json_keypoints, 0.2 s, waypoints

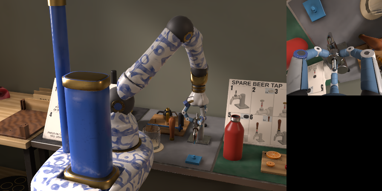R 413 -213 121, 0 0 -100, 78 63 0, 28, tips 0 -22 131, 19 10 132, -18 11 132. Base. Camera -1066 -548 786, 87 35 -34, 37 -93 -1
{"arm": {"points": [413.4, -213.3, 241.0, 394.3, -228.1, 121.0, 431.5, -197.9, 120.9], "thumb": [0.0, -22.5, 131.4], "index": [19.4, 10.3, 132.1], "middle": [-18.5, 10.9, 132.2]}, "base": [0.0, 0.0, 0.000]}

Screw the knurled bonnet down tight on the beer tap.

{"arm": {"points": [413.8, -213.9, 242.6, 396.0, -210.5, 122.8, 429.3, -216.8, 122.5], "thumb": [0.0, -18.1, 128.6], "index": [10.5, 6.4, 126.8], "middle": [-9.8, 5.3, 126.5]}, "base": [0.0, 0.1, 0.000]}
